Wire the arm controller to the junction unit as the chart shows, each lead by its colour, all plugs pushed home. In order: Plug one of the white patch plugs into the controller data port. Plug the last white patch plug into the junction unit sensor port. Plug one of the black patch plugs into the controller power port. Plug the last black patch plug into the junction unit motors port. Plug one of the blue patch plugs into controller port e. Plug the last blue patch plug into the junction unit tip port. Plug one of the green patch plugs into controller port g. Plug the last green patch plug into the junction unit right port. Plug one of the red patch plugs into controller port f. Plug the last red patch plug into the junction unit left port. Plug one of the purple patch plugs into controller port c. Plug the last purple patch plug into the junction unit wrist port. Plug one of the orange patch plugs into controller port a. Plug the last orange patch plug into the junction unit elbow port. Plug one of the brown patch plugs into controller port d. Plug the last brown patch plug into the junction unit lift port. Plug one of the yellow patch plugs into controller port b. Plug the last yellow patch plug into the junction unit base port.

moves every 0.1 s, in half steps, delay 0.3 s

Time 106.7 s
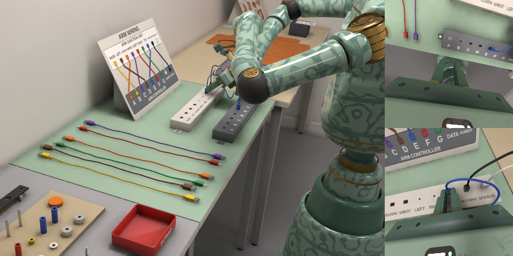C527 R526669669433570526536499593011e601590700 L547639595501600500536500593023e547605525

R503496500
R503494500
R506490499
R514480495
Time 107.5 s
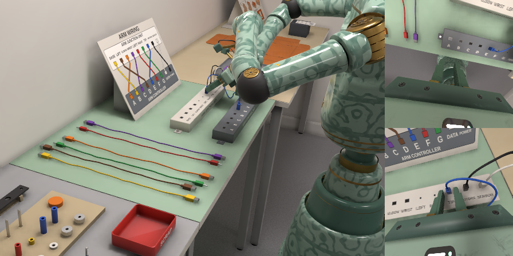C527 R528666669434570526536500593023e603587703 L547639595501600500536500593023e547605525

R532412538498500499500 L516504509496500495500
R539414548e556436546 L533508519495500489500
R543422549 L552512531494500481500
R541438545 L571520542490500473500
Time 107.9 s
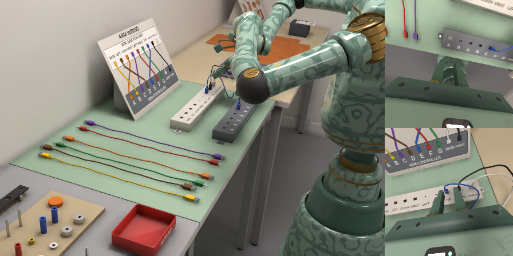C527 R534650673434570526536500593023e610575712 L548640595502600499536500593023e546605527

R534458535 L579522545490500470500
R520478520 L571518542490500473500
R509488509 L556512531491500479500e509516546
L535508520495500486500
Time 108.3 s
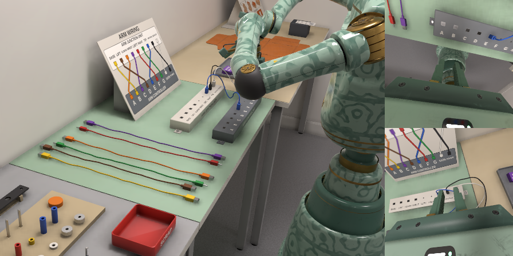C527 R543634683434571525536501593023e623566720 L561644603518598493537500593023e546606538

L517504510
hold
L503500500501500498500
hold
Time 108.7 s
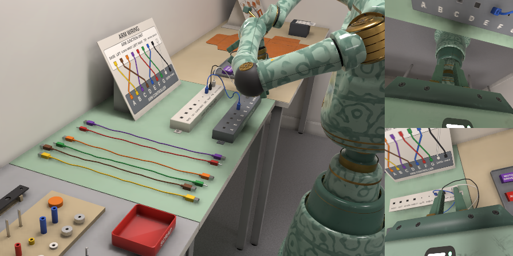C527 R544632685434571525536500593023e625565721 L571646609531594487536501593023e547608545

hold
B500502500
B501507500
B502516500
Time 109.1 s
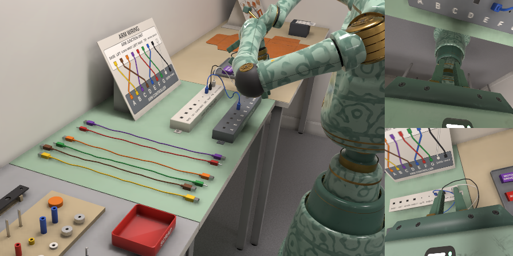C527 R544632685434571525536500593023e625565721 L572646610532594487537500593023e548609545

B504525500
R499498494501500498500 B505533499
B506541499
B507548499
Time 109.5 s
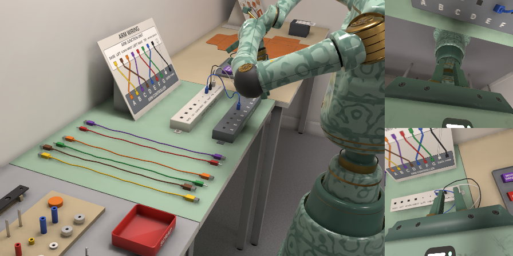C527 R543632682434571525536501593023e623565718 L571646607532594487537500593023e546609542

B507554499
B508559500
B509562500
B510565499
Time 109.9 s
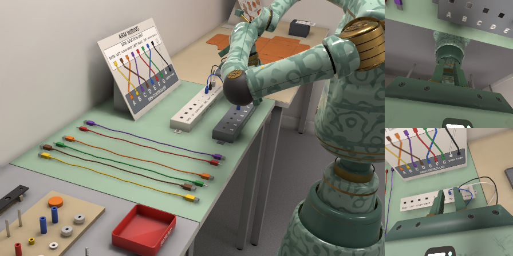C527 R533632664434571525536500593023e612565697 L560646589532594487537500593023e534609521

B510567499
B509567499
L501498498 B509566499
B509564499
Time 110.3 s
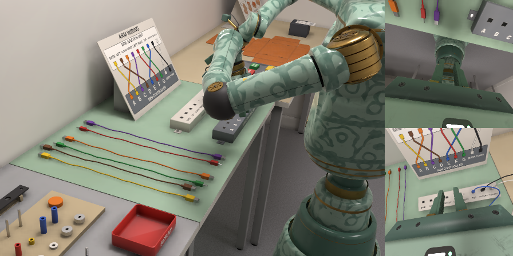C527 R519632639435571526537500593023e598565671 L546646564532594487537500593023e519609496

B509560499
B508556499
B507551499
B506544500
